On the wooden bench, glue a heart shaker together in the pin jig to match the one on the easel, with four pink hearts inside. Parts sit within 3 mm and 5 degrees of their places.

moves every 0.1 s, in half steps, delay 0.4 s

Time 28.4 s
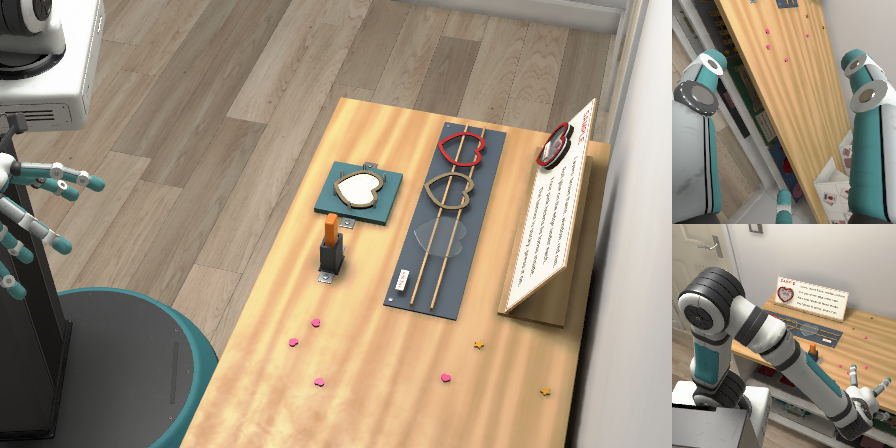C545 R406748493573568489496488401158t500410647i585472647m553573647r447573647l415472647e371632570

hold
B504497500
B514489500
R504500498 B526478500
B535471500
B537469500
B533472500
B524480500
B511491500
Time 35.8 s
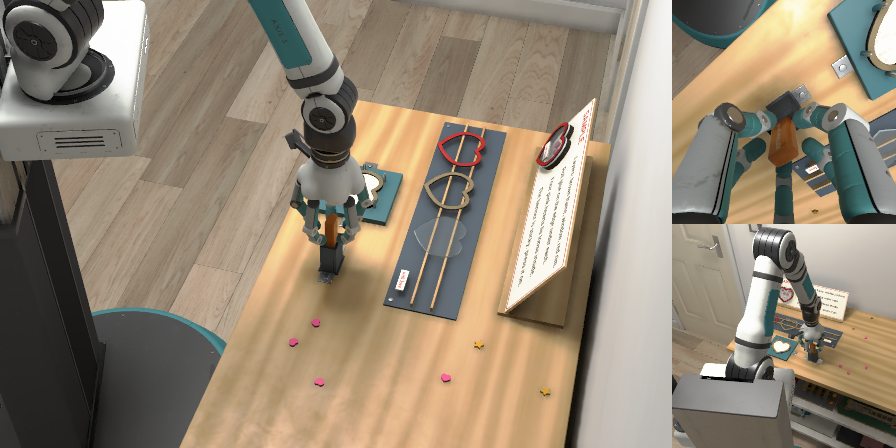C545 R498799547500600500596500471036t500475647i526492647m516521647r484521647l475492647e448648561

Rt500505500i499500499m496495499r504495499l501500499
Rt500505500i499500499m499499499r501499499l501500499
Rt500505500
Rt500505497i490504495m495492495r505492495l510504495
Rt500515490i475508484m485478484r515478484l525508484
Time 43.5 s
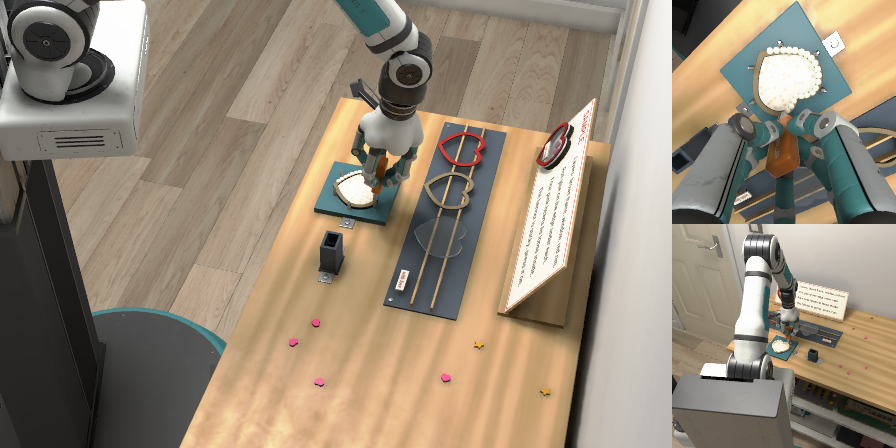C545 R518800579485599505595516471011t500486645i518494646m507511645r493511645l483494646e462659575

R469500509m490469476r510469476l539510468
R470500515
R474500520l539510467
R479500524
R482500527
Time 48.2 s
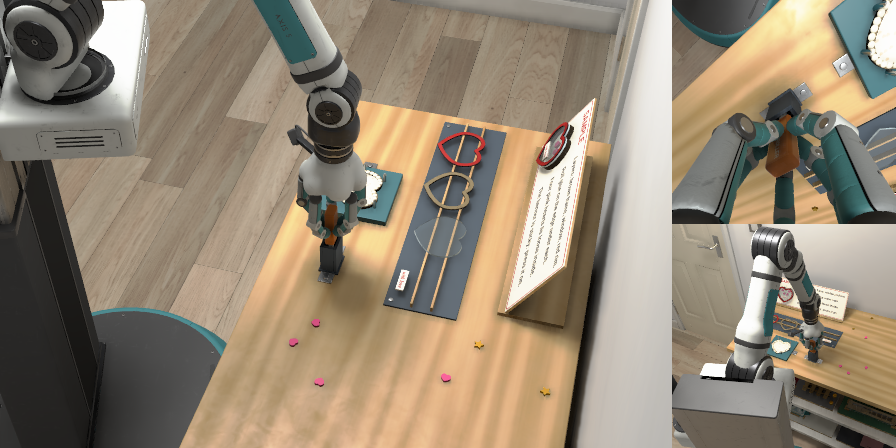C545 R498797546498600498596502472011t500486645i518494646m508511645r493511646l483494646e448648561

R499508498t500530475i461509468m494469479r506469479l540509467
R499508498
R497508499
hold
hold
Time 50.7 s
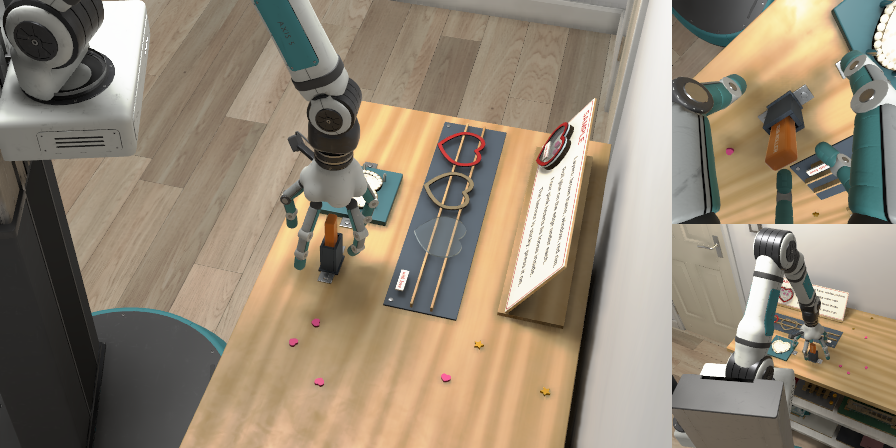C545 R498799546498600498596502472092t500433647i587472646m525535646r469543646l413471646e449649561

R590496537502478499500i508497493l491497493
R586508546502478499500
R581514554502478499500l498499498
R575518561502478499500
R571524565501478497500
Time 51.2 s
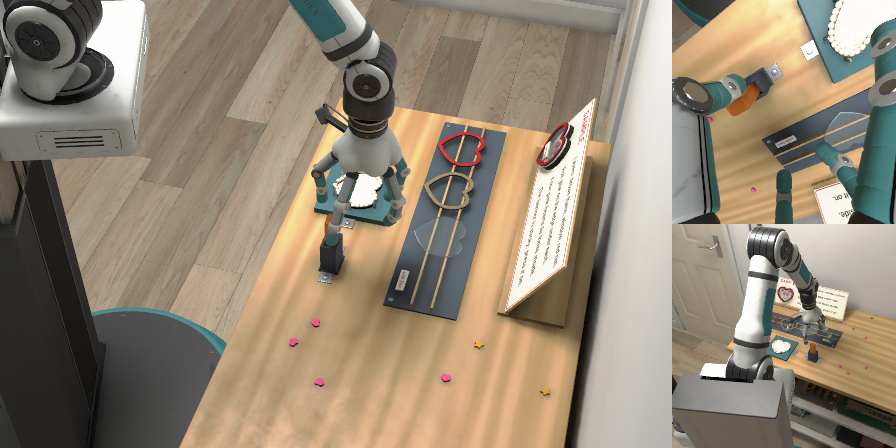C545 R514788551498600498599502483093t500432647i606465634m525535646r469543647l394466634e449648565

R564530569503478496500
R557532574503480496500
R549534576501480497500
R542536575502480499500
R531536567504484498500
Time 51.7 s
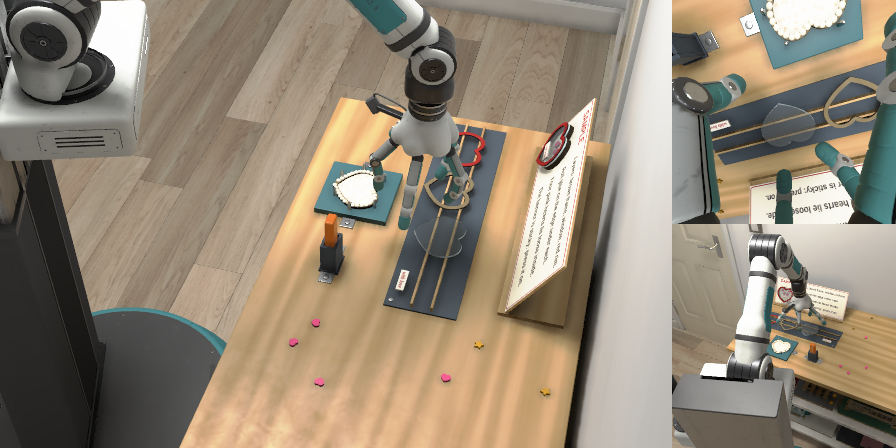C545 R536793567498600498600502505093t500432647i611463629m525535646r469543647l389464629e463660572

R522534554502488499500
R513526534501492497500
R505518515
R500508504
hold
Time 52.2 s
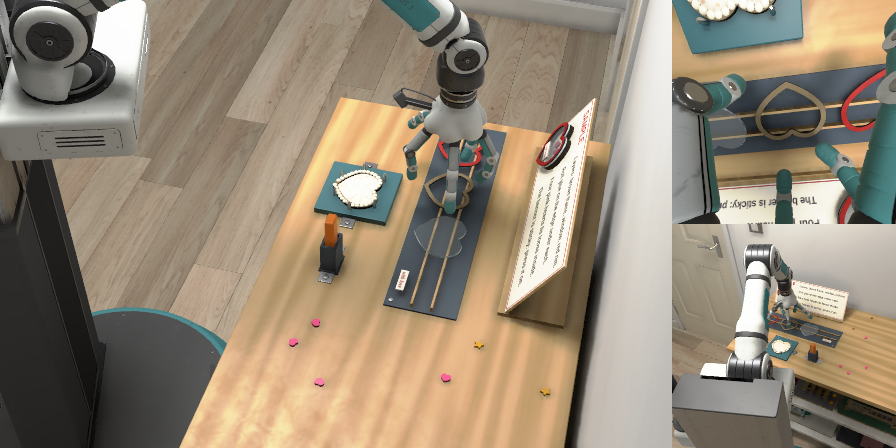C545 R550803587499600500597501523093t500432647i611463629m525535646r469543647l389464629e472674581

hold
hold
R498504496
R498512496
R498518496
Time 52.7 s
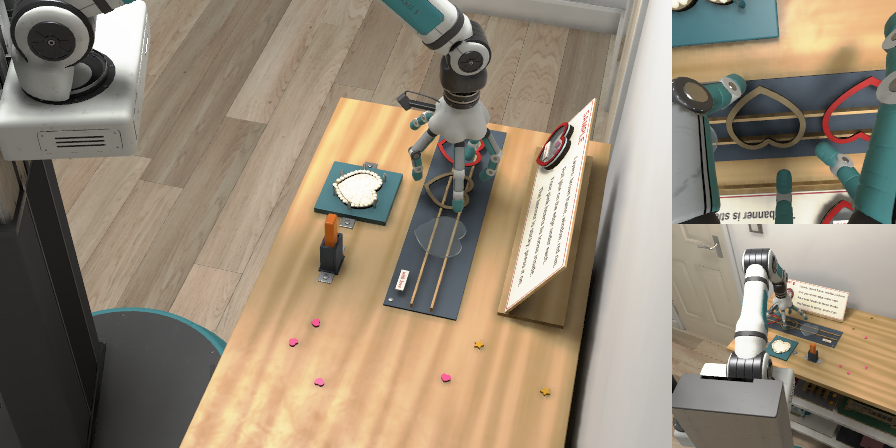C545 R552808593500600500596500526093t500432647i611463629m525535646r469543647l389464629e474678584

R498520496500498500500
R498520496
R499518498500500500500
R499514498
R497510499
hold
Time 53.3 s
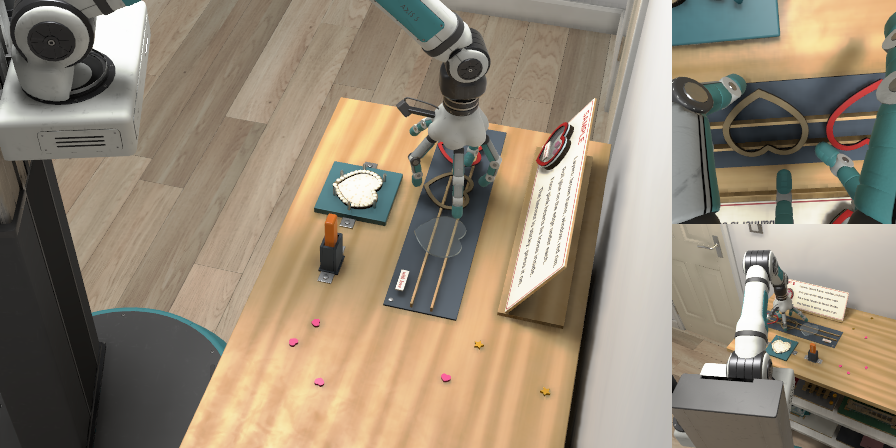C545 R552811592500600500596500527093t500432647i611463629m525535646r469543647l389464629e476681584

R499500498
hold
hold
Rt500510500m499498501r502497500
hold
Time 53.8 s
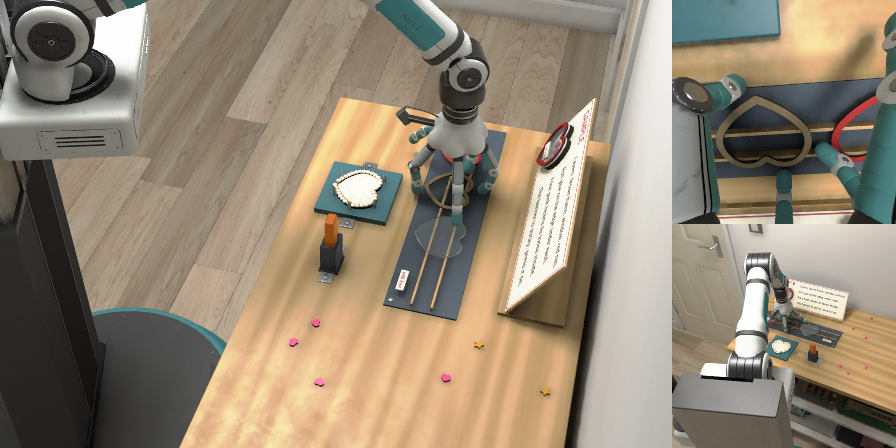C545 R552815592500600500596500527093t500432647i611463629m525535646r469543647l389464629e477683584

Rt500510500r502497500
Rm498497500r502497500
Rm498497500r502497500
Rm498497500r502497500
Rt500502500m498497500r502497500
Rm497497500
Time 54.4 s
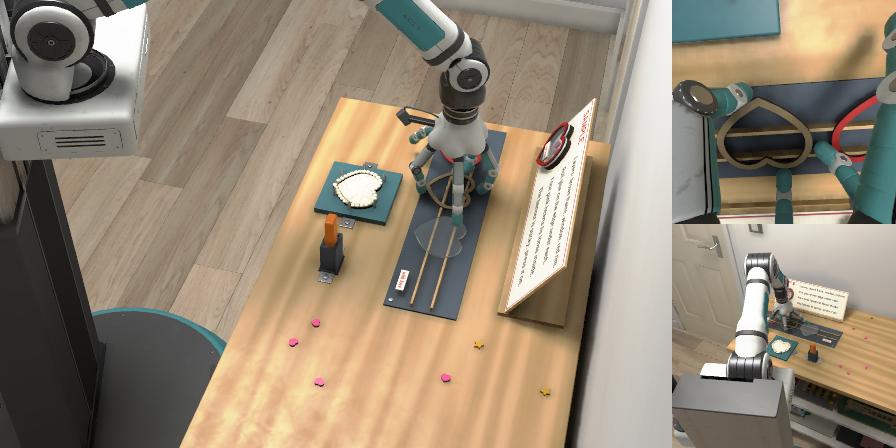C545 R552815592500600500596500527083t500442647i611463629m524533647r471540647l389464629e477684584

Rt500504499m496496499r502497500
Rt500505499
Rm496496499r503497500
Rt500506499r504496499
R497496499
R497488499
R495480498
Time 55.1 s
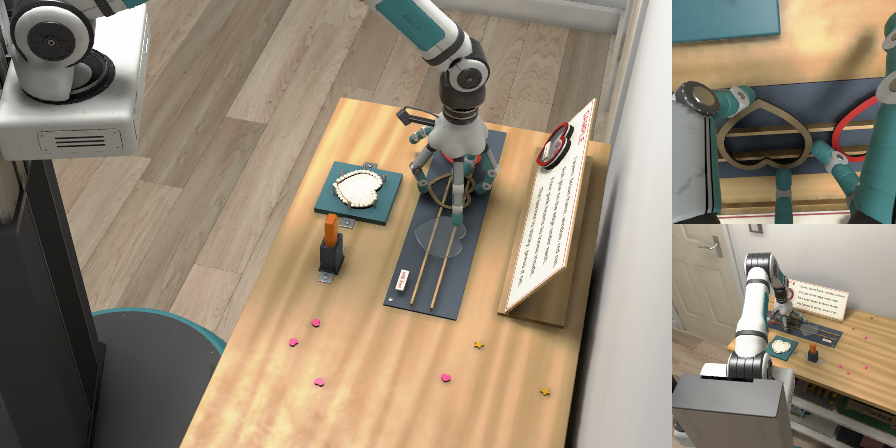C545 R552815592500600500596500527078t500444646i611463629m522530648r472538647l389464629e477683584

R477470498
R455462500500498500500
R431462501500496500500
R414468503500496500500
R407474502501496502500
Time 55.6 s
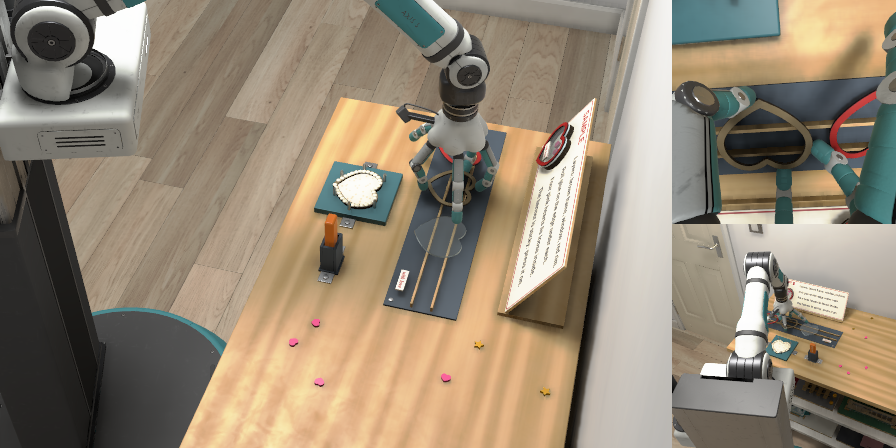C545 R551813592500600500596500527077t500445646i611463629m522530648r472538647l389464629e476682584

R404480501501496502500
R404490501500496500500
R407498502500496500500
R425512502
R447524502501498502500
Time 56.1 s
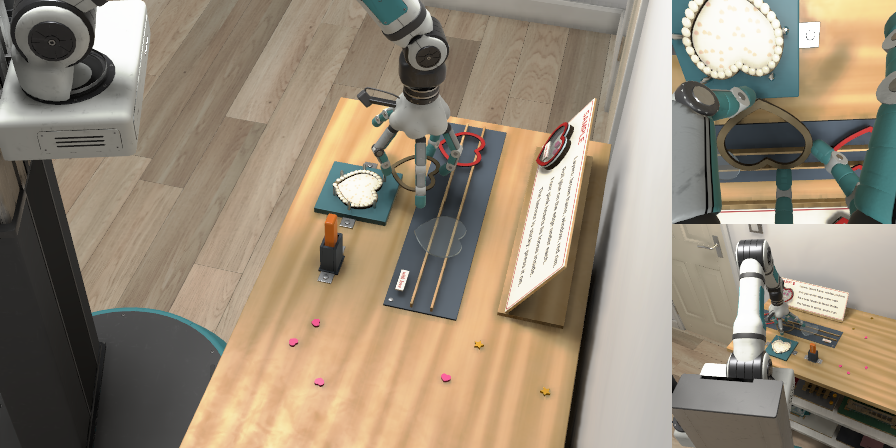C545 R533805593500600500595500530077t500445646i611463629m522530648r472538647l389464629e466665584

R473526500
R492520497
R498510496
R499502498
hold
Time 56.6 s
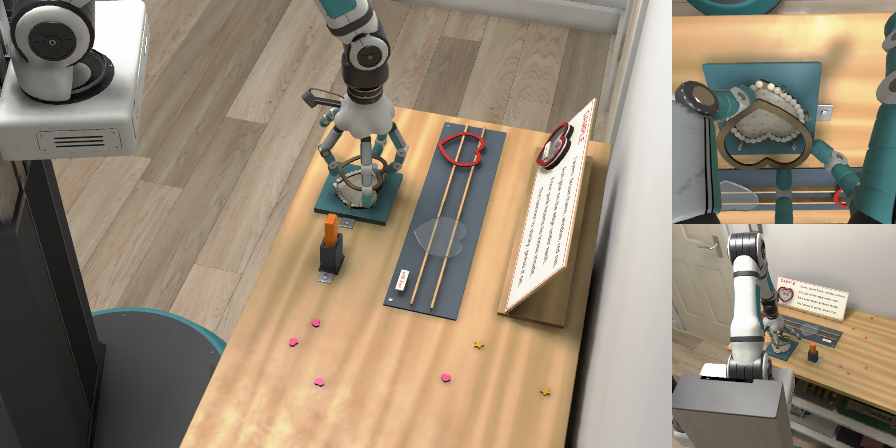C545 R511807594500600500595500533077t500445646i612463629m522530648r472538647l389464629e459657585

hold
R499502498
R498506496502500499500
R498508496
R498510496501500497500
R499510498
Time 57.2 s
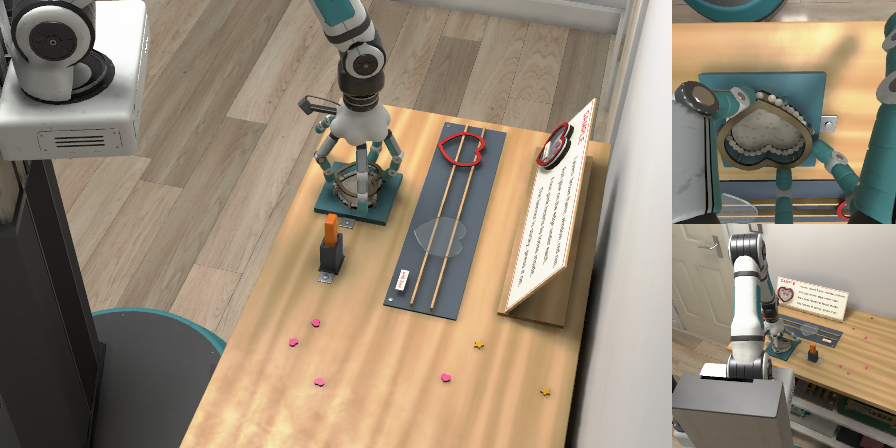C545 R510810594500600500594500533077t500445646i612463629m522530648r472538647l389464629e460658586

R497512499502500499500
R497510499
R499508498
R499504498
hold
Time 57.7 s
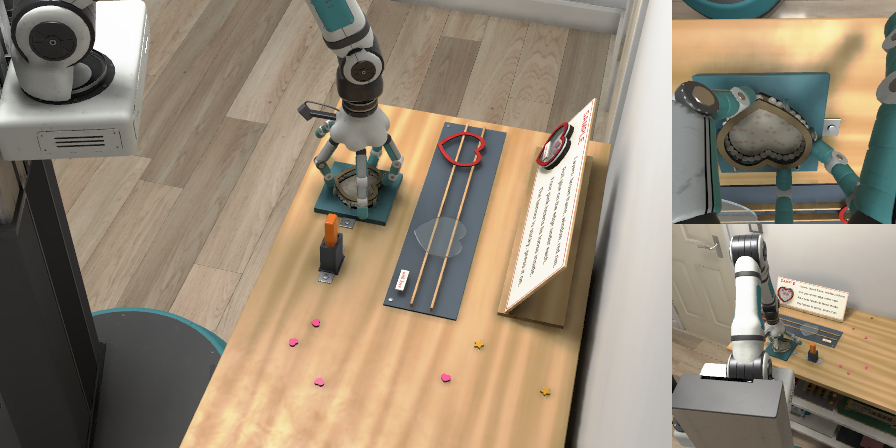C545 R510812594501600501594499533077t500445646i612463629m522530648r472538647l389464629e462660585

Rt500500501m497497499
hold
Rt500501501m498498499
Rt500499502m502504502r499502502
Rt500486503i501500500m513519504r492512503l499500500
Rt500475501m520529503r481527502l500500501
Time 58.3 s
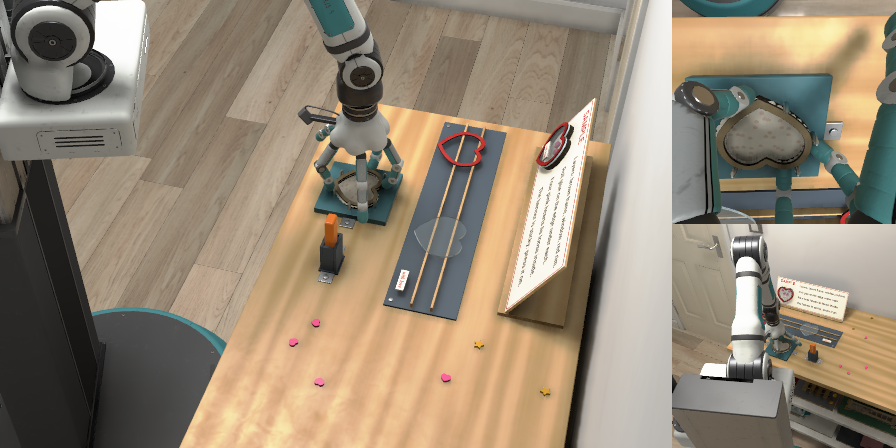C545 R510814594501600502594498533077t500443647i612463629m522529648r472538647l389464629e463661585

Rt500470498m523532500r479529499l499500500
Rt500482497m521529496
Rt500491498m513518495r490513496
Rm508511496
Rt500497499m504505498
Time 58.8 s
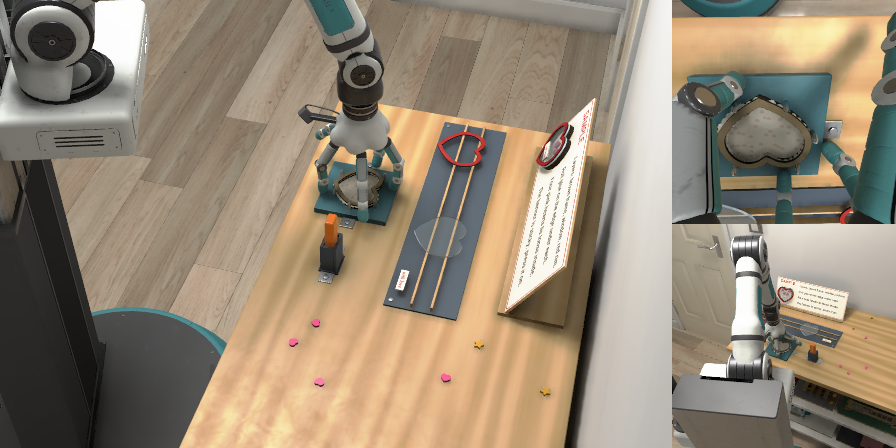C545 R510814594502600502594498533118t500425650i613463629m535548652r461553651l387463629e463661585

Rt500497499
Rt500498500
R497496499t500505500m499498500r501499500
R497484499t500510500m497496500r503496500
R496474497500502500500t500512500m495493500r505493500
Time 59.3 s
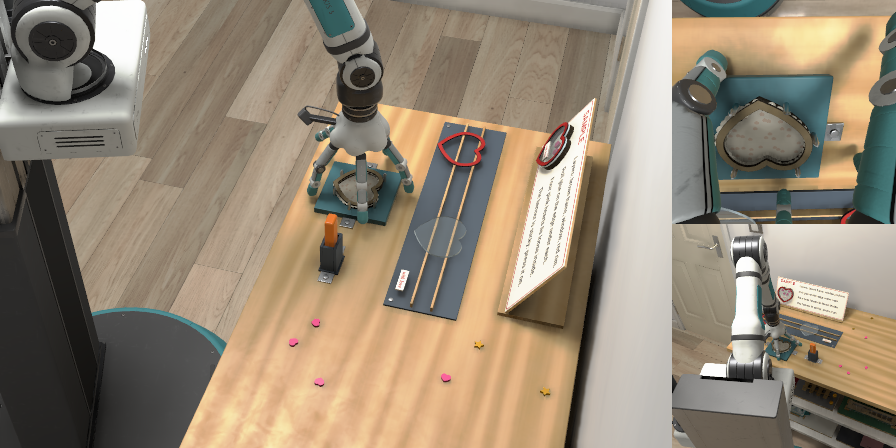C545 R510814594501600502594498533158t500410647i613463629m552572647r447572647l387463629e463661585

R489472496500512500500t500510500m494492500r506492500
R479478495500524500500t500501501m500499500r501500500
R475488495498532501500t500502501i498501502m498498501r502498501l502501502
R470496495499534503500t500497500i501500500m499499500r501498500l501500500
R470498495501536502500t500501499m498497499l500499500
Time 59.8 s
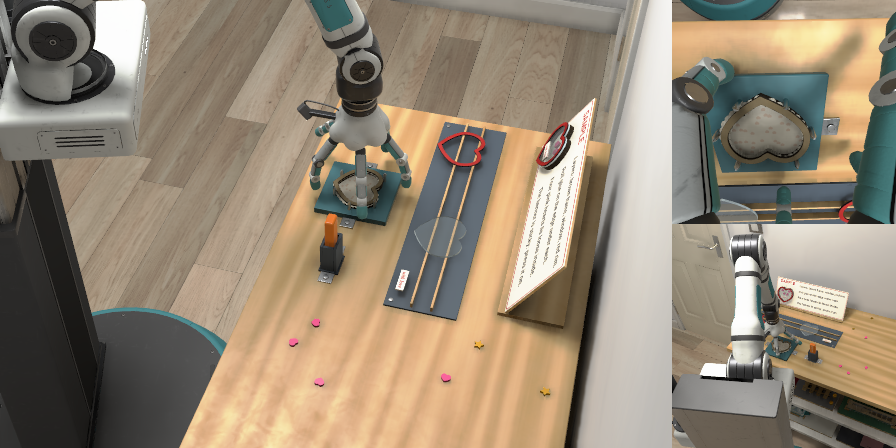C545 R510811594501600501595498531147t500420647i613463629m548566647r451566647l387463629e461659585

R470498495500536500500t500502499m499498499r502498499l499499499
R470498495498536501500t500502500r501500500
R472500494499534503500t500506501i499500501m498497501r503497501l502501502
R479508495501526502500t500501500i501500499m499499500r500499500l500501500
R485516496500518500500t500501500i500500499m498498500r501498500
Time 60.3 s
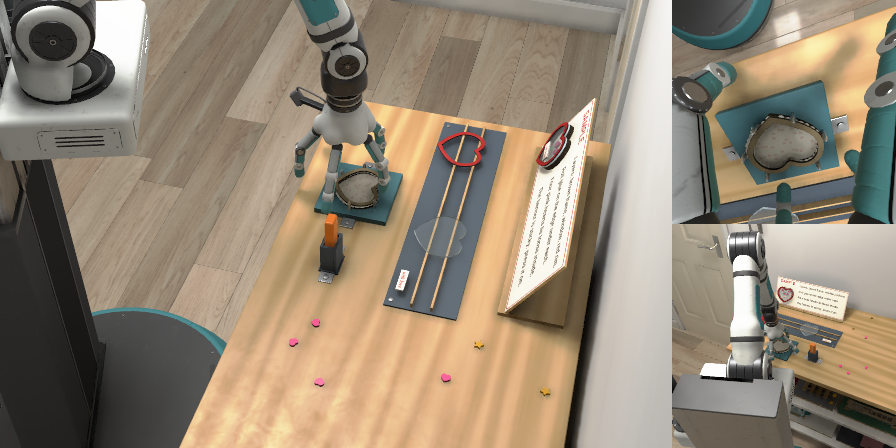C545 R503809593501600501600499500139t500422647i613463629m545562647r454563647l387463629e457655585

R492518497t500498499i501500499m500501499r499501499
R496518497500502500500i503499497m501501500l497499497
R497512499i502499498r499501500
R497506499i503499497
R499494498
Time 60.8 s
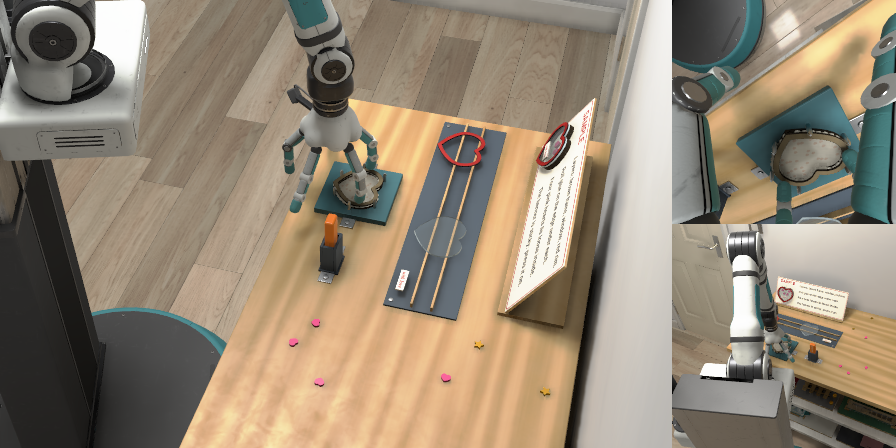C545 R497811592500600500597500475133t500425647i610464631m543560647r456560647l390465632e457655585

R498482496
R499482498
hold
hold
hold
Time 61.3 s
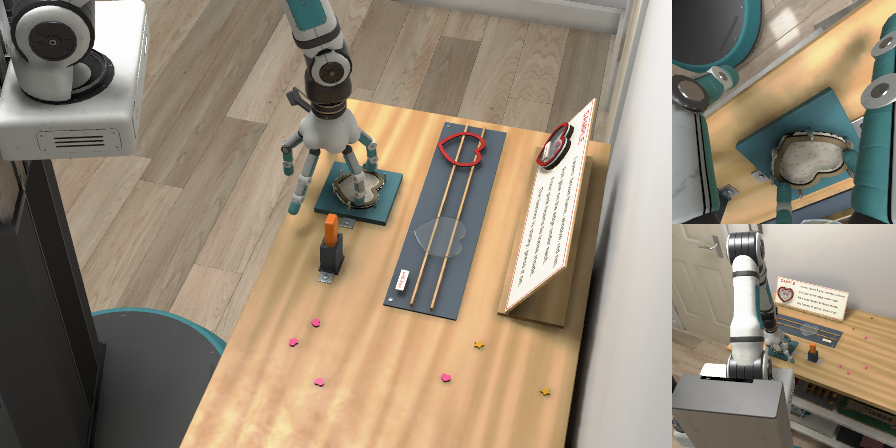C545 R497812592501600500597499475136t500424646i611464631m545561647r455562647l389464631e458655586

R498486496t500504500i502499498m498497500r501498500l498499498
R499474494t500508500m496495500r504495500
R505462475500504496500t500510500m494492500r505493500
R512454456501510493500t500509500i501500499m494491500r506491500
R514452439503512483500t500506500m493491500r507491500
R514456430503512474500t500504500m493491500r507491500
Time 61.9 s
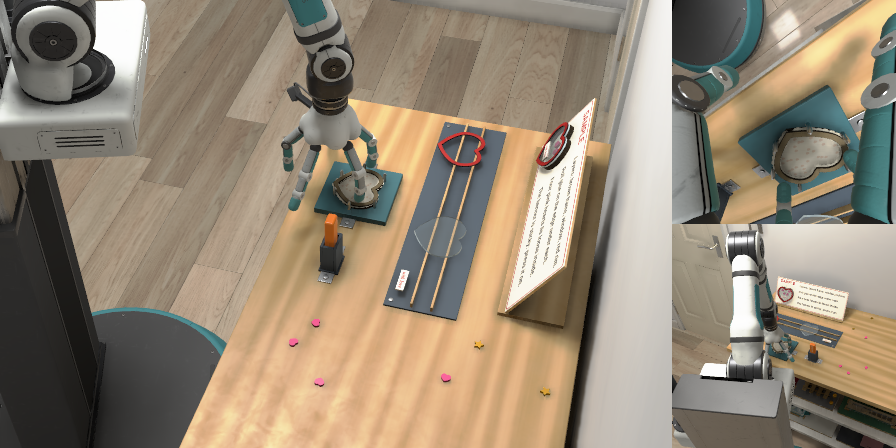C545 R497809592500600500597500475135t500425646i611464631m544561647r455561647l389464631e456654585

R512460431500514469500t500504500m493491500r507491500
R510466435497514468500t500506500m493491500r506491500
R505470435497512468500t500507500m493491500r507491500
R503470429495514469500t500508500m493490497r507491498
R499468418495516473500t500509500m493490493r507490494
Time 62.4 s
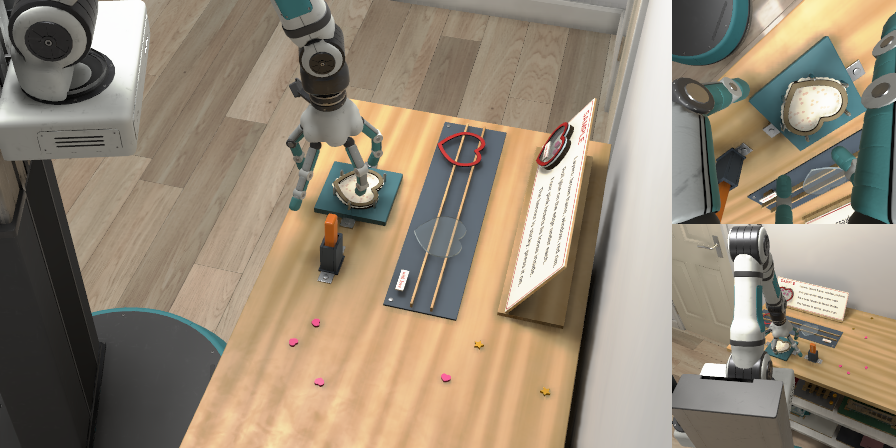C545 R501798580512599501594489467106t500437646i611464631m535549647r464549647l388464630e446645577

R494470404494518483500t500510500m494491490r507490490
R489474398496520496500t500511497m497496494r503495494
R485480398499522507500t500511493m498497495r503496494
R483488408505520518500t500510491
R480498420507516528500t500505495
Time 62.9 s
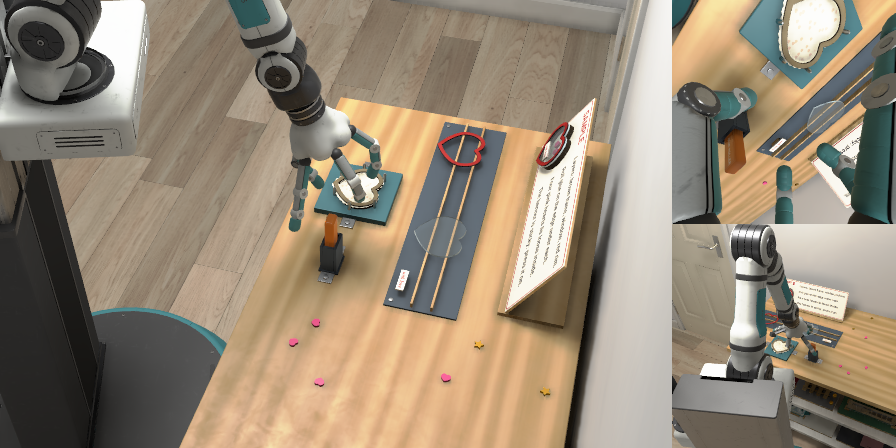C545 R504789561540592495581462456076t500448646i611464631m524534644r475535645l388464630e436639570

R479506428511514530500t500504496r500501500
R478512433511514530500t500501501i501500499m499498499r501498499l501500500
R475524437511512530500t500499501i502499498m500500499r500500499l499500499
R470538437512512528500t500501499r500499500
R471560443511512521500t500501497m500501500r500501500l497499497
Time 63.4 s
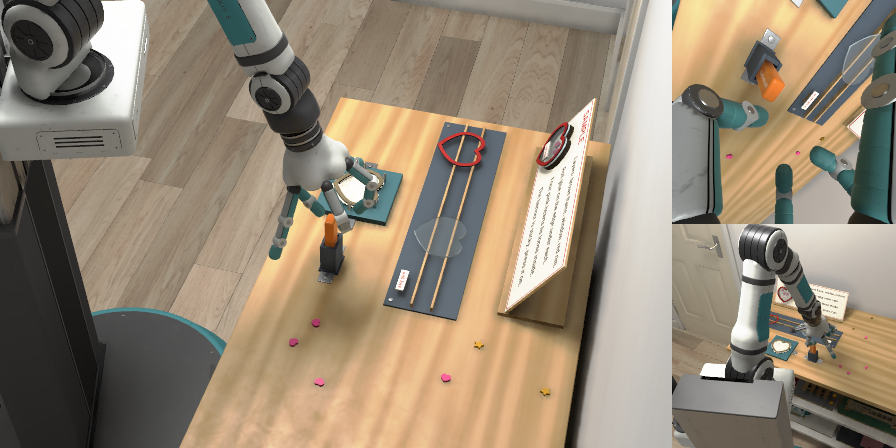C545 R500785536529595489576470442054t500464638i611464631m520528635r480528635l388464630e432638561

R473578451507512514500l497499497
R479582468
R487574484500504500500
R493552495
R497530499l497499497
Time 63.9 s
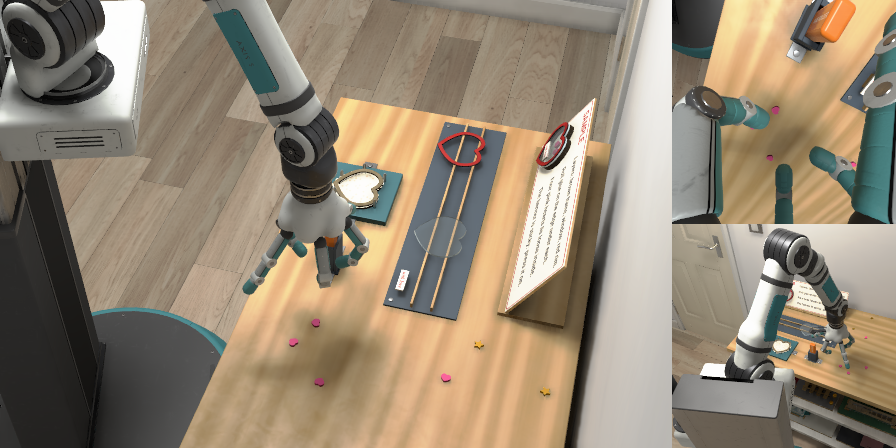C545 R492794519503600499572497431052t500466637i612463630m520527634r480527635l389464631e441647548

R498512501
hold
R498498501
hold
hold
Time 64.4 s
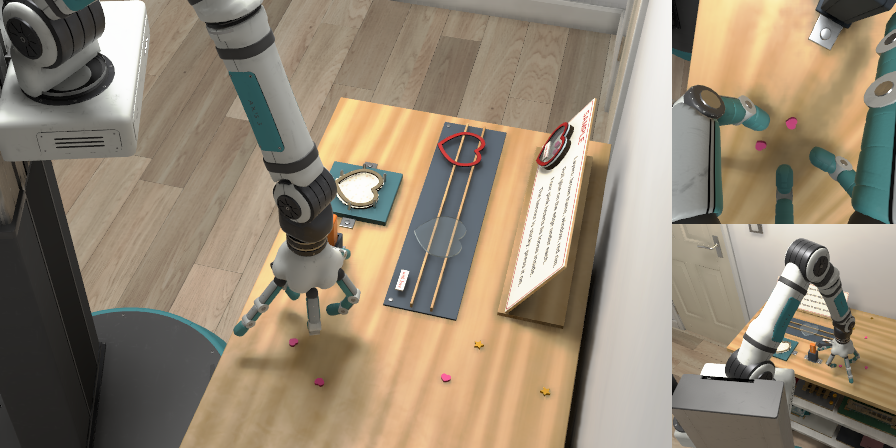C545 R489812514500600500569500428052t500466635i613463629m520528635r480528635l389464631e450658539

hold
hold
R499498503
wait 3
R497488499t500504497m498497498r502497498l499499499
R497474499t500508497m496494498r504494498
R498458501t500510498m494491498r505492498
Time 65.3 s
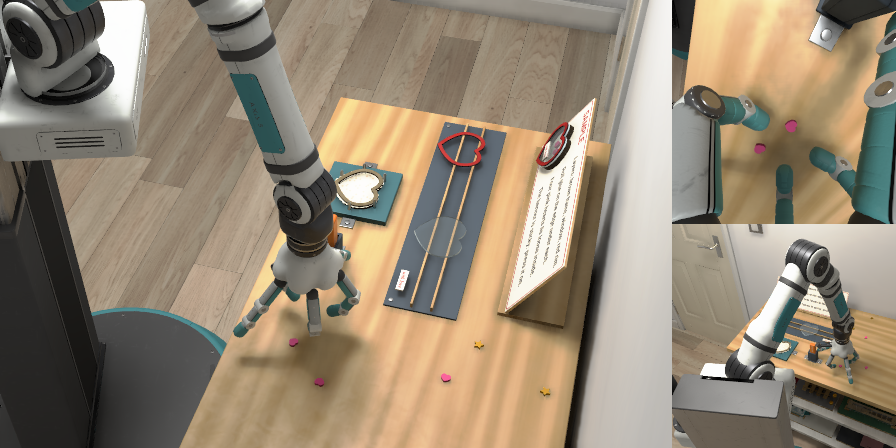C545 R489812514500600500569500428052t500466635i613463629m520528635r480528635l388464630e451659539

R498444501t500509499m497495499l499500499
R498436501m497496500r503495500
R498434501t500503500m498496500r503496500
R498434501501492502500t500503499i499500500m499499499r501499499l500500499
R499438498501484502500t500501500i500500499m499499500r501499500l499500499
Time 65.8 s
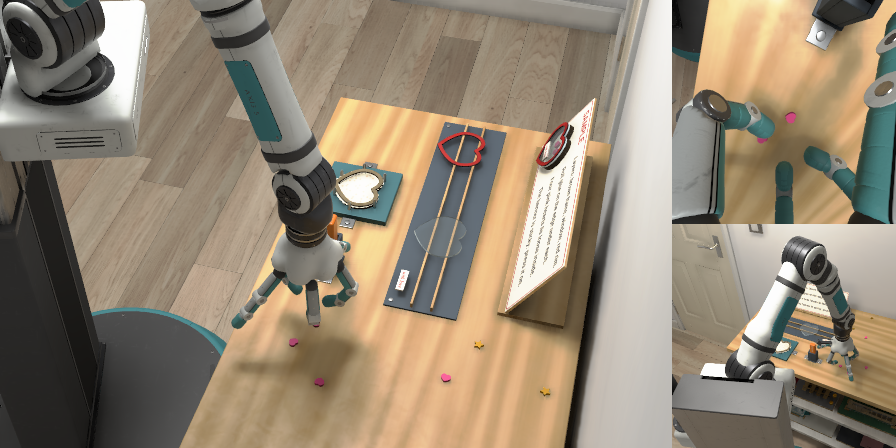C545 R489806514501600500569500428036t500474633i613463629m515521633r484522633l388463630e448655541

R501458497500476500500m499499500r501499500
R499480498500468500500t500501499i501500499m498498499r502497499l498499498
R499500498500466500500t500499500i504499497m500499500r500499500l497499497
R501512497500466500500l496499496
R499524498500466500500t500499501m500500501
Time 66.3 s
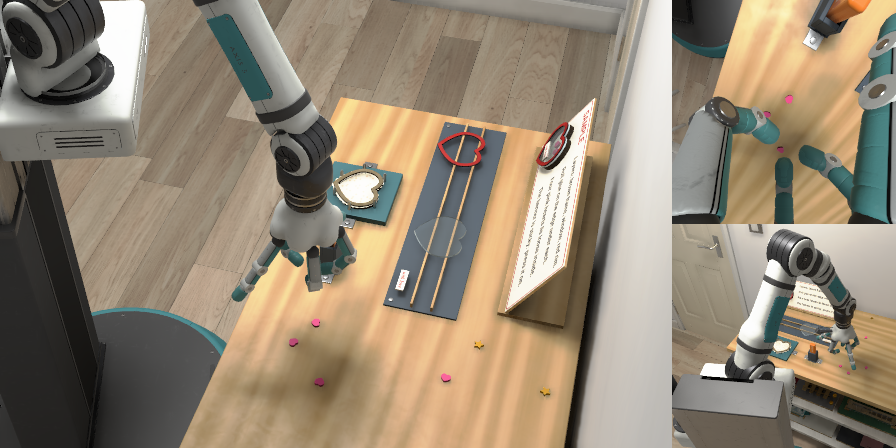C545 R489789514500600500575500434027t500479632i610464632m513518632r487518633l390464632e438646547

R499536498500466500500
R499554498500468500500
R499568498500470500500
R499572498499478498500
R499566498499486498500
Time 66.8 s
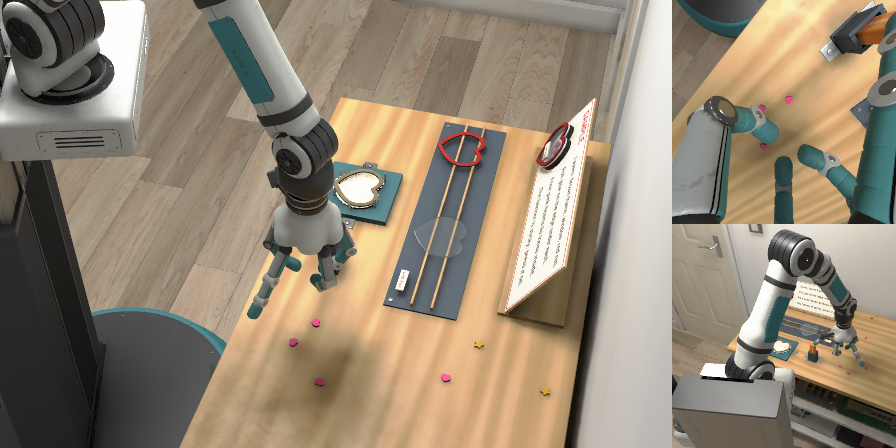C545 R490791513500600500592500462026t500479632i612463630m513517633r488517633l390464632e439646547

R497548499
R496528502
R496512502
hold
hold
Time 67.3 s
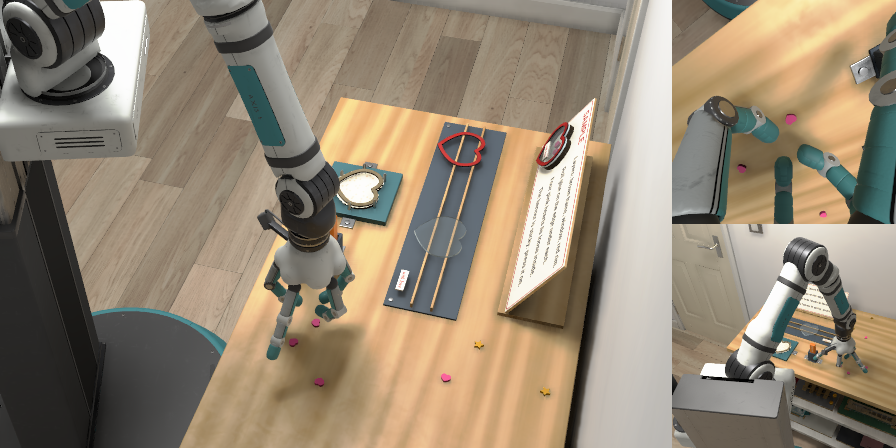C545 R490810513500600500598500482026t500479633i613463629m512517633r487517633l390465632e449656540

R500498500
hold
hold
hold
hold
hold
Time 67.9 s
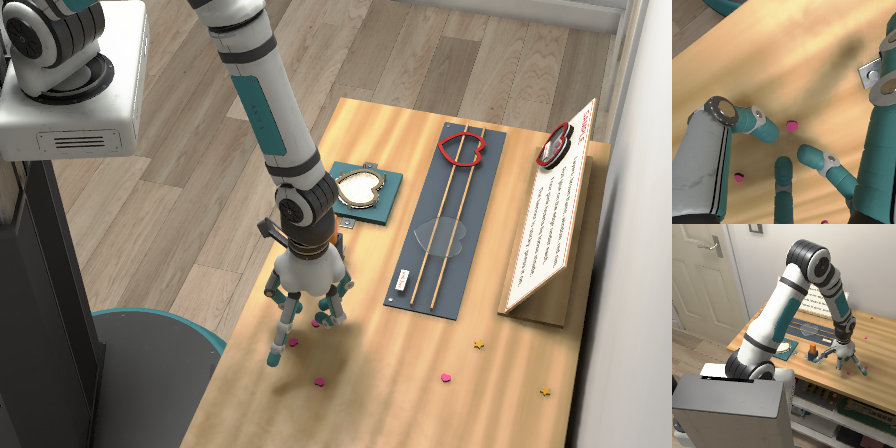C545 R490812513500600500598500482026t500479633i613463629m512517633r487517633l390465632e451659539

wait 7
R498498501500504500500
R499498503500508500500
R501500502500518500500
R501500502500526500500
R501500502500530500500
R502500504500532500500
R504500503500532500500
R507502501499536498500
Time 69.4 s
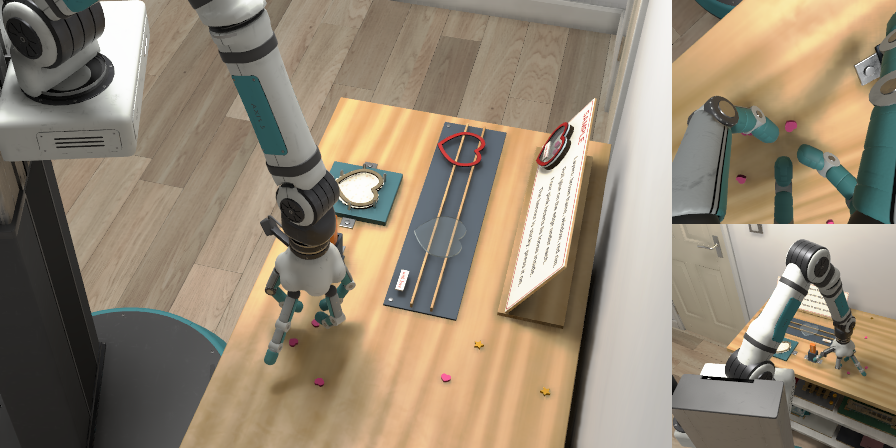C545 R490812513500600500597500475026t500479633i613463629m512517633r487517633l390465632e451659539

R512502501497540499500i505510499
R515502499497542499500i507514499
R519506497496542500500i511519498
R524512495494542501500i514523497
R533522490491532500500i516526496
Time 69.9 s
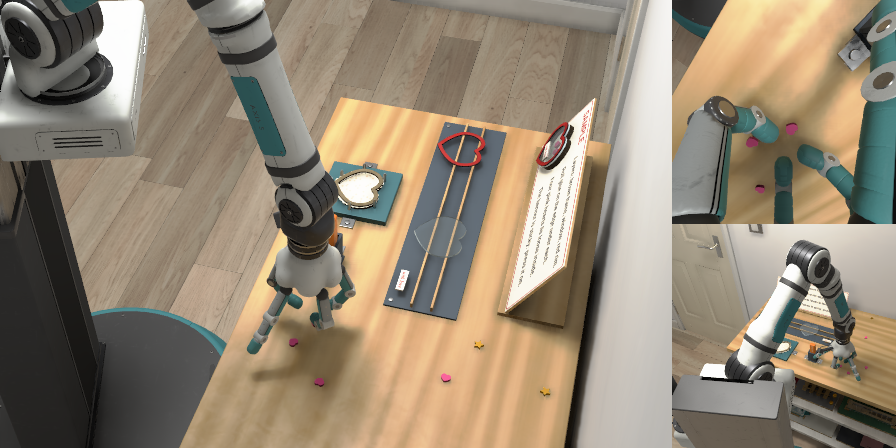C545 R489813514500600502587501451026t500479633i607451630m512517633r487517633l390465632e451660538

R545532482i520528494
R549532478i526528490
R547528474487504500500i534527483
R549522473i539528479
R552518474i540529476
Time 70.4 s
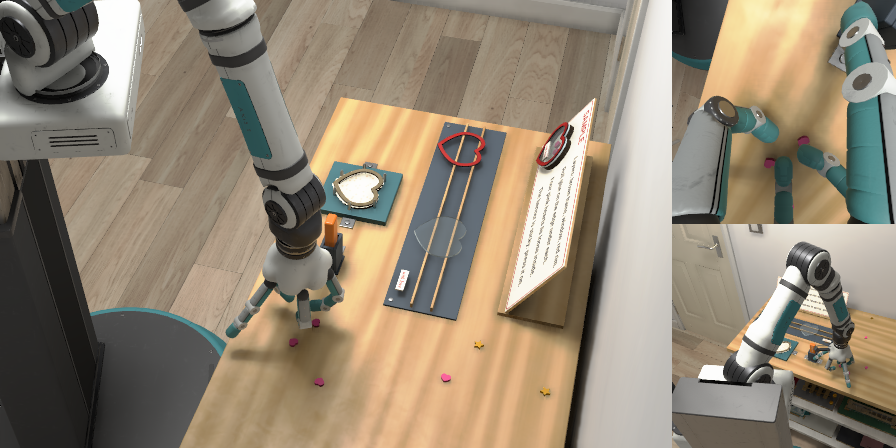C545 R485815517500600506571504430026t500479633i590447639m512517633r487517633l390465631e451661537

Ri541530474
R506500499500500500500i541530473
R506498499i542529471l498499498
Ri543525468l499499498
Ri537517469r500502501
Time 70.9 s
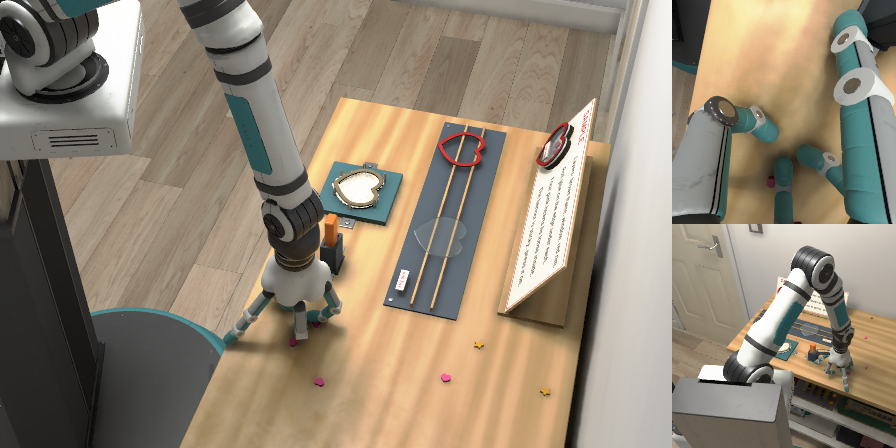C545 R484821517500600507569505428026t500479633i589446639m512517632r487517633l389464631e454665535

Ri536516468l498500498
R513498500i536515467
R513498500i537514465r499501501l497499496
R513498498i537513464
Rr498501502l496499495
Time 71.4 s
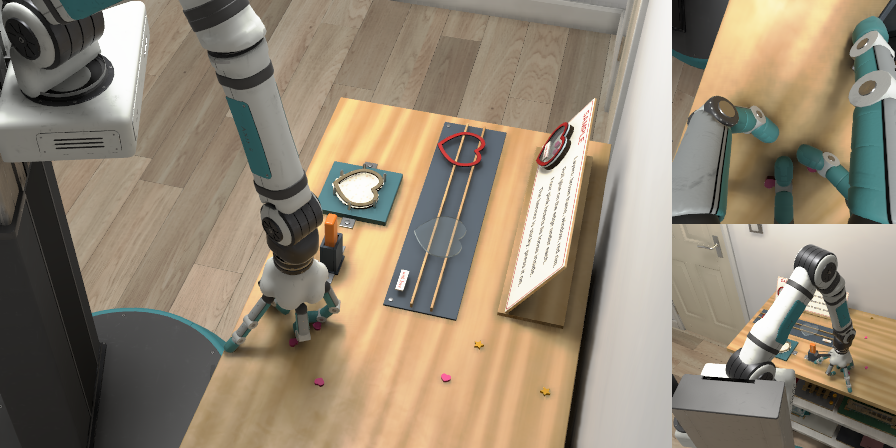C545 R483821517499600508576506435025t500479633i598458638m512517633r488516632l389464631e453664534

R514498497500518500500
R513498498r497501502l496498494
R513498498l497499497
R513498498l498499498
R513496498i533510465m501501500r496501503
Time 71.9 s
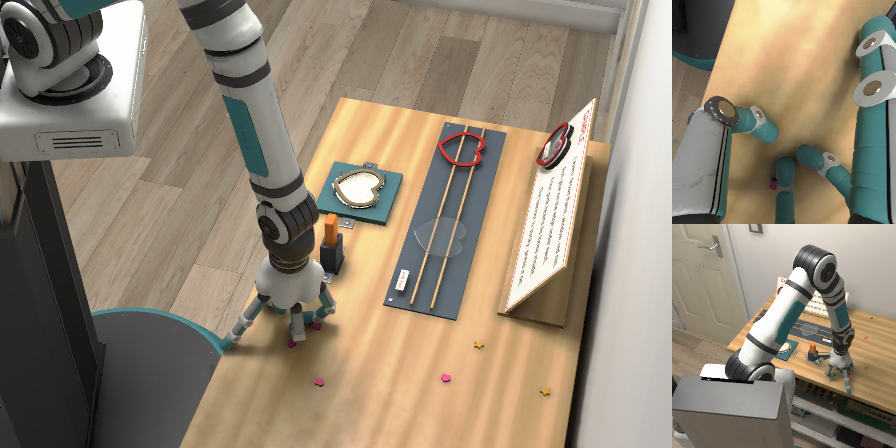C545 R482821517498600506574505434026t500479633i601460637m512517633r489517632l389464631e453664535

Ri533510465l497499497
Ri533510465r496501503
R516496496
R514496497501514497500r495501503
R510494497501510497500i533508464m500500501
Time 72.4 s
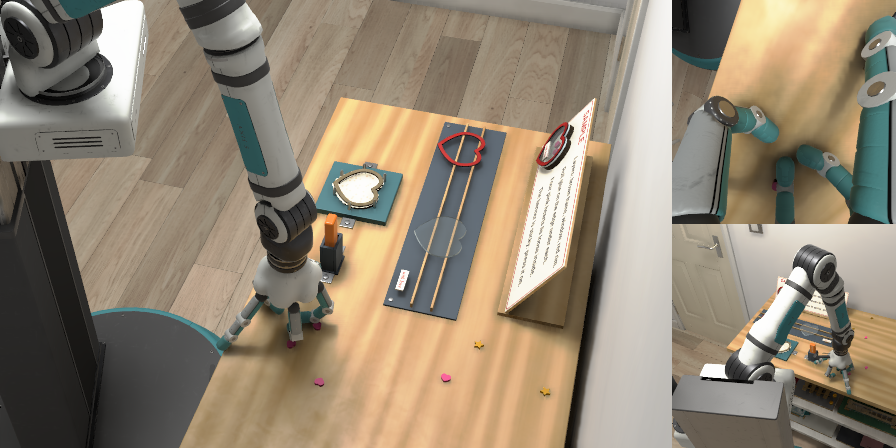C545 R481821517498600506574505433026t500479633i604463636m512517632r489517632l389464631e453664535

R505492497499502498500i532507463
R502488499498496496500i531503463
R505480497498488496500i522500468m499500500
R509474496498482496500i515496474r502500500
R507472496499478498500i513493477r503499498
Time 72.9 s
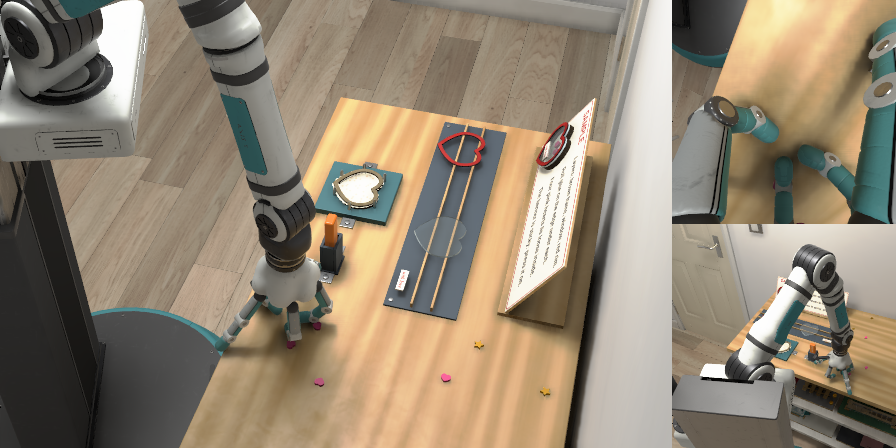C545 R480821517498600504576505435027t500479633i608468634m513517632r487516632l389464631e452663535

R504474498499474498500i508492486
R505478497499470498500i494490505
R510482497500468500500i489489510
R513488496500468500500i488491510r501500500
R519494493500468500500i491496508
